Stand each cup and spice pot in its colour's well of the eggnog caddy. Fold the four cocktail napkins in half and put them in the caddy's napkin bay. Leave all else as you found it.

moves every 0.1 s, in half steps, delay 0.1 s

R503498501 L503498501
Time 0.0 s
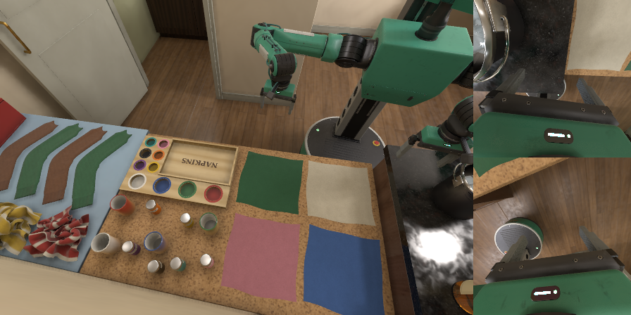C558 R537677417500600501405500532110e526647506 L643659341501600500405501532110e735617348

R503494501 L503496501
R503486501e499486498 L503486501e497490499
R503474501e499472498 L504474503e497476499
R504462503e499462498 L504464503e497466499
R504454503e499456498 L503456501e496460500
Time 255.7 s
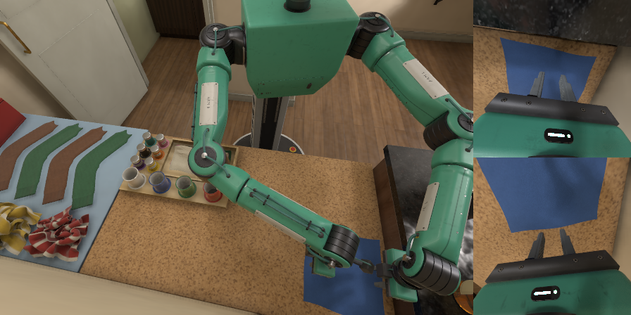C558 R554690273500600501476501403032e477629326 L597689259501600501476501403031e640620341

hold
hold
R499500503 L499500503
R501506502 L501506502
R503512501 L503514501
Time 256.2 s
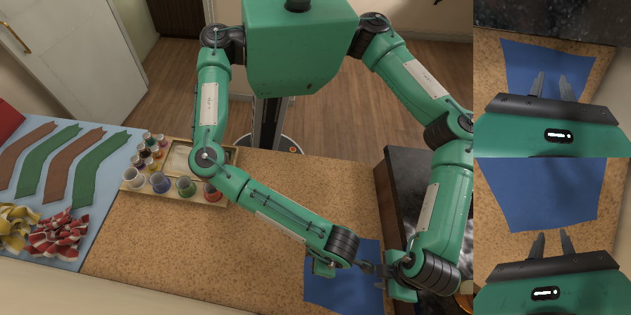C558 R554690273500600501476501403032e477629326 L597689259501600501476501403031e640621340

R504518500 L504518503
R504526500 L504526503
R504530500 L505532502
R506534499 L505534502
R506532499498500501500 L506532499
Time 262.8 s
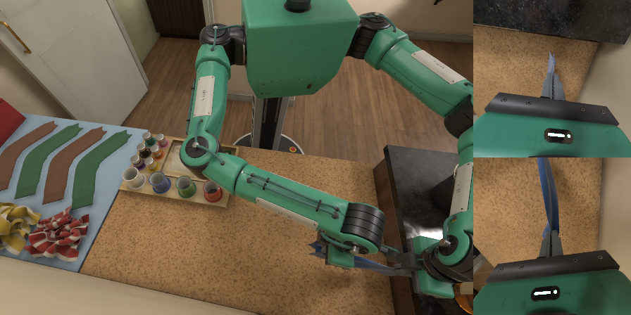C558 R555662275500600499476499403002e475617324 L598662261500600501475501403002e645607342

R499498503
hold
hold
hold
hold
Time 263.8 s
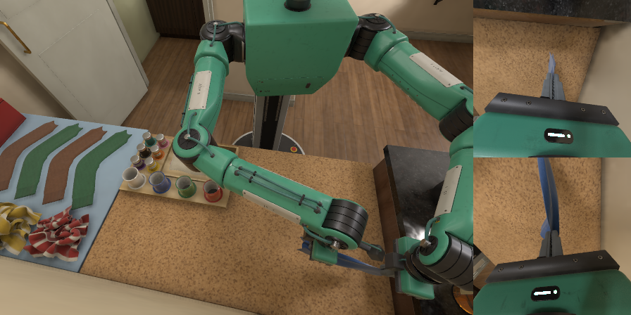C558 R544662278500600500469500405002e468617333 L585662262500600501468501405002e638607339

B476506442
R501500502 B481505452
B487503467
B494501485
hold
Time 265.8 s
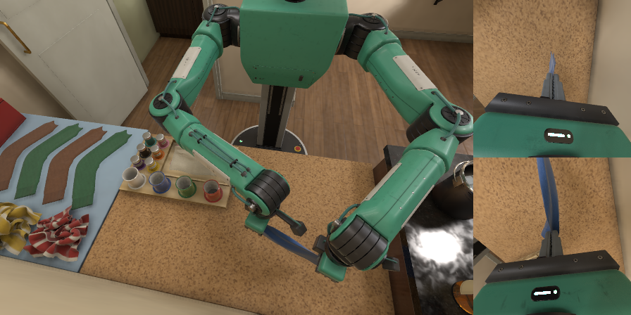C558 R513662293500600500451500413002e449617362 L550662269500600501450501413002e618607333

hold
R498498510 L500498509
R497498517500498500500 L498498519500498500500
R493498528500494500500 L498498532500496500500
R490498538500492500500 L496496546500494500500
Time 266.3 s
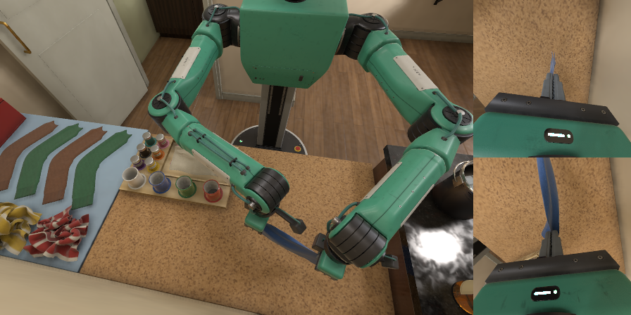C558 R513662295500600499451499413002e448618362 L550662270500600501451501413002e619607334

R488498553500492500500 L495496563500492500500
R487498564500490500500 L494496574500490500500
R483498570500488500500 L495498580500488500500
R482498573503488501500 L494498583500488500500
R480498574503488501500e456502524 L494498583502490499500
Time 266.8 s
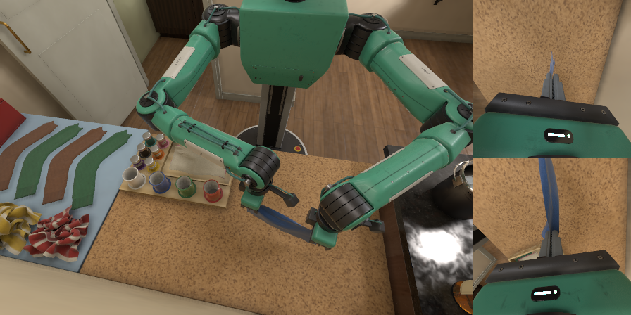C558 R509662309500600499460499408002e437620367 L549662287500600500458500409002e629608336

R474498575501486502500 L494496583502490499500
R462498578501486502500 L493496581500488500500
R451498582503488501500 L491496582500488500500
R435500581503488501500 L485498583501488497500
R420500579502488504500 L478498582500488496500e487494495
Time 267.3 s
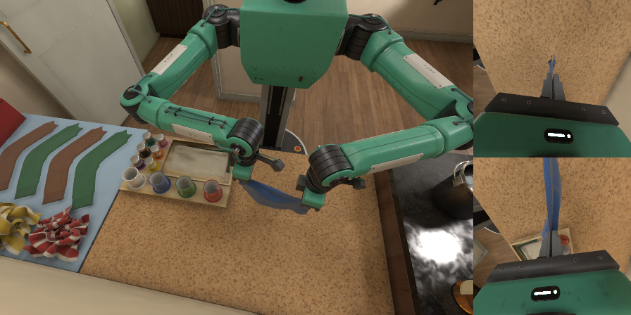C558 R502662330501600498472499404002e422622377 L545661311498600501468500405002e635609337

R408500571503490507500 L463500580499486494500e469492491
R402502563504494509500 L453498578499486494500e451494486
R402502550504496509500 L447500570498490492500
R405500537504498509500 L442500559498492492500
R408500527 L440500542498492492500
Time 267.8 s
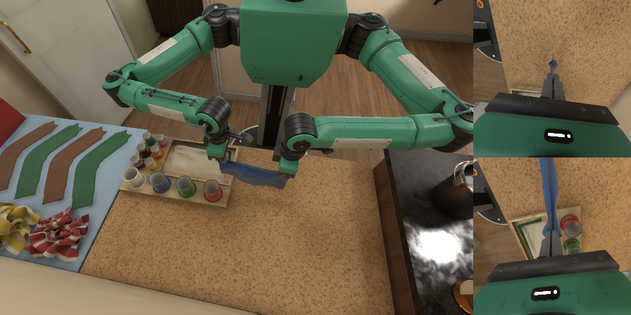C558 R483661346504600498481499402002e402622396 L530661334497600501477501403002e625608335

R411500519 L441500529
R414500515 L439500521
R415500512 L437500513
R417498512 L436500511
R418498513 L436500511
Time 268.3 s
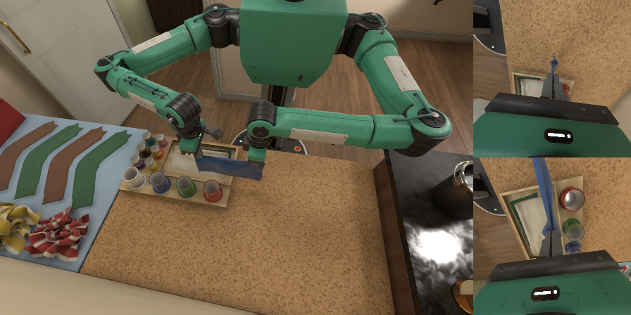C558 R464662351503600499482500402002e392620413 L511661342498600501480501402002e603608332

R419498512 L436498511
R419498512e478484555 L435498509
R421498512 L434498510
R424498513 L435500512
R432498511 L436500511
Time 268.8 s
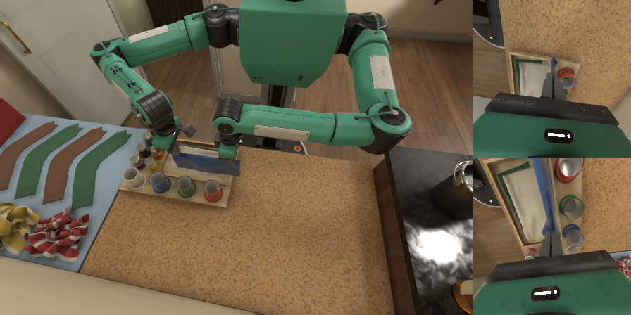C558 R442662354502600499481500402002e385617428 L489661346499600501480501402002e582608335

R443498510 L443498510
R456502506 L453500508
R470508503 L465504506
R485512501 L479510503
R496514500 L490516503
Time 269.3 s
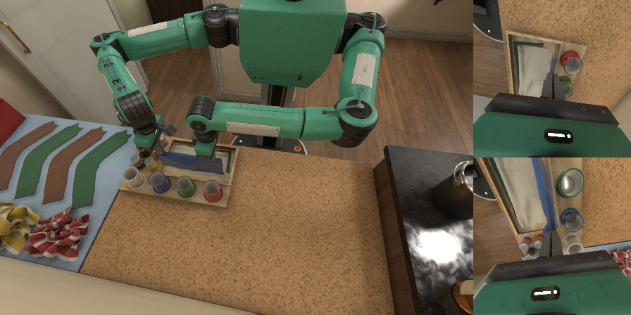C558 R429663356500600500481500402002e383616437 L474662348501600501480501402002e567608340

R500512500 L498514501
R501508502 L501508502
hold
L502500504
hold
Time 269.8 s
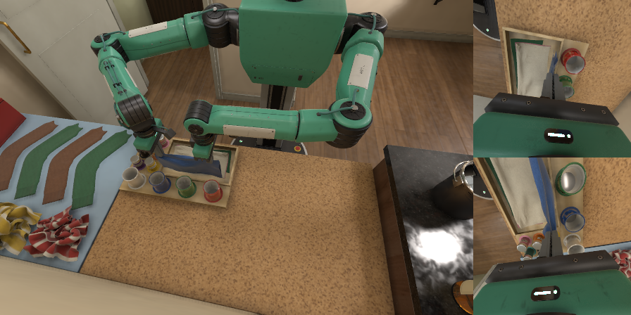C558 R428666356500600500481500402002e383617438 L472665348500600500480501402002e565609340

hold
hold
hold
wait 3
R505498502 L504498500
R507498501
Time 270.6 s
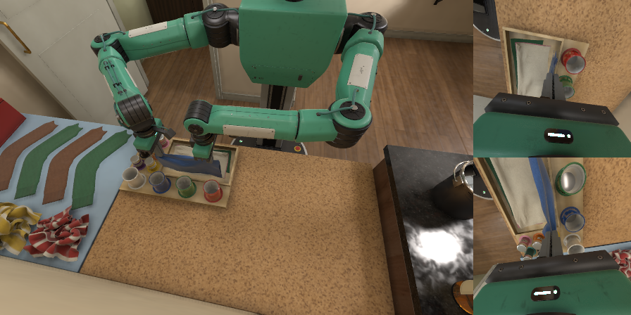C558 R428666356500600500481500402002e383617438 L472665348501600500480501402002e565609340

R504498500 L505498502
hold
L503498501
hold
hold
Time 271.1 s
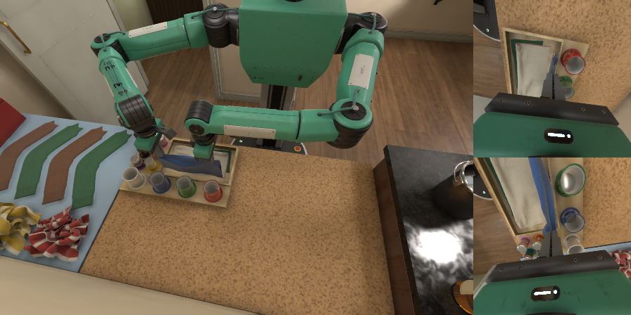C558 R428666356500600500481500402002e383617437 L472665348500600500480501402002e565609340

hold
hold
hold
R501500502501498502500 L503502501500498500500
R498504501503496501500 L502506499
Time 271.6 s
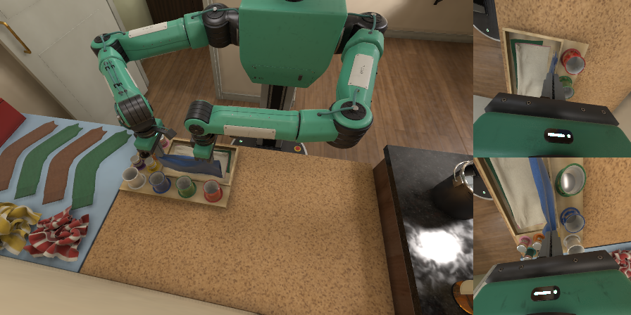C558 R428666356500600500481500402002e383617437 L472665348501600500481501402002e565609340

R497510499 L501512497500498500500
R496516497 L501516497
R497522499 L502522499
R498526501 L504526498
R500526504 L504526503
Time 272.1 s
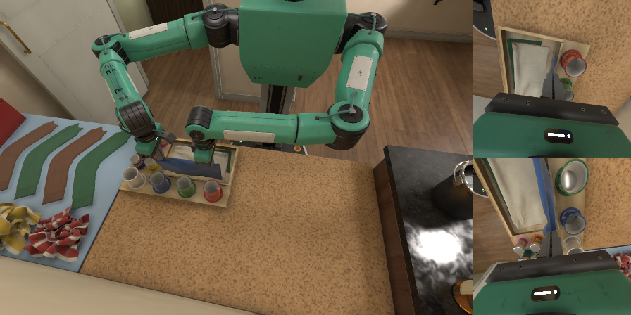C558 R427671355500600501483501402002e383618437 L472670347501600501482501402002e565612340

R502524508 L506526508
R504518518 L506522517
R504514527 L508516525
R507510532 L510512531
R507508532498502501500 L510510531498502501500
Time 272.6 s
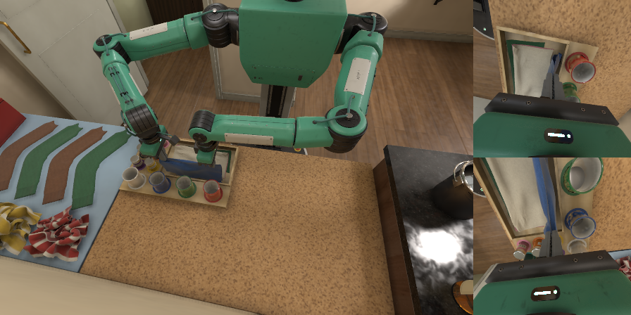C558 R428677359500600501483501402002e383619440 L473677351500600501482501402002e565615340

R507508532496502502500 L510508531496502502500
R507508532495502503500 L510508531494500501500
R507508532492500502500 L508510530491500500500
R503510530490500503500 L507510528489500501500
R503510525490500503500 L508508525490500503500
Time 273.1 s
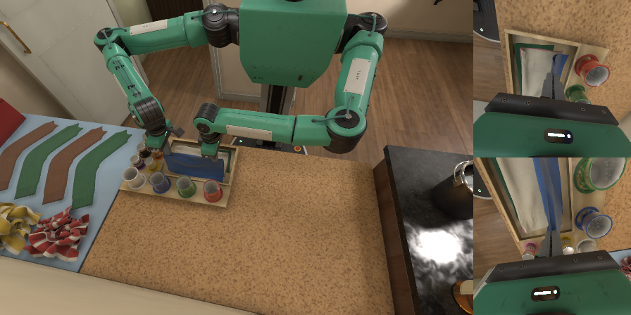C558 R429680368499600496482496402002e382618448 L474680359499600495481495402002e566616340

R505508520490500503500 L507508519492500502500
R503504514493500503500 L508506512494500501500
R502502508495500503500 L506502508496500500500
hold
hold
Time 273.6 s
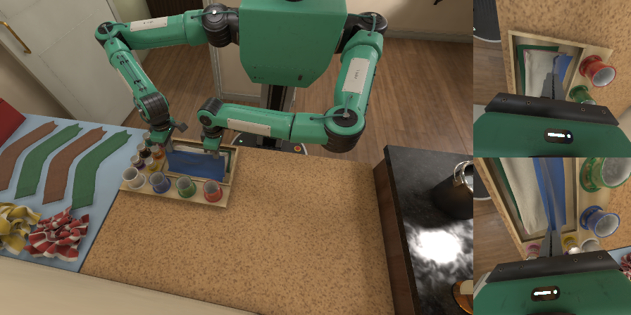C558 R430682371498599489482489402002e381616455 L475682363498599489481489403002e565616341

hold
hold
hold
R499496503 L503498501
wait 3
R501498502498502501500 L505500502496500500500
